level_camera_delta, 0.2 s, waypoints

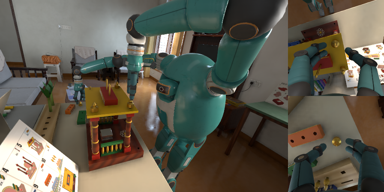R -446 490 945, 1 100 0, 12 0 99, 50, tips 0 -34 146, 12 32 147, -12 33 147. L -25 196 490, 0 100 0, 10 0 -99, 46, tips 0 32 146, 12 -31 146, -12 -31 147. Base. Camera 539, 5 38 92, 99 -12 0

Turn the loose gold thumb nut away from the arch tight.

R500517500500500500491t500505500i500495500m500494500 L500500500t500500500i500500500m500500500 B500500500
